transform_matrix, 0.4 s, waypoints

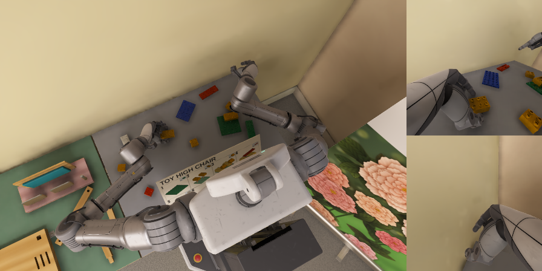R 602 -338 111, 67 12 -73, 17 -98 0, 26, tips 14 21 134, 16 80 135, 7 47 80, -11 43 71. L 482 87 22, -18 -62 -77, -96 28 0, 28, tips 14 -20 134, 17 -82 135, 7 -47 80, -11 -43 71. Base. Camera 16 186 1335, 28 -18 -94, -45 -89 4
right matrix: 0.719 0.173 0.673 0.602 0.123 -0.985 0.122 -0.338 0.684 -0.005 -0.730 0.111; gripper: 0.026; thumb: 0.014 0.021 0.134; index: 0.016 0.080 0.135; middle: 0.007 0.047 0.080; ring: -0.011 0.043 0.071
left matrix: -0.215 -0.960 -0.177 0.482 -0.736 0.278 -0.617 0.087 0.641 -0.002 -0.767 0.022; gripper: 0.028; thumb: 0.014 -0.020 0.134; index: 0.017 -0.082 0.135; middle: 0.007 -0.047 0.080; ring: -0.011 -0.043 0.071
base: 0.000 0.000 0.000

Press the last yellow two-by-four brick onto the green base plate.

right matrix: 0.724 0.178 0.667 0.602 0.131 -0.984 0.121 -0.337 0.677 0.000 -0.736 0.111
left matrix: -0.215 -0.961 -0.176 0.483 -0.737 0.278 -0.616 0.087 0.641 -0.003 -0.768 0.022; gripper: 0.023; thumb: 0.015 -0.024 0.134; index: 0.017 -0.078 0.135; middle: 0.007 -0.047 0.079; ring: -0.011 -0.044 0.070
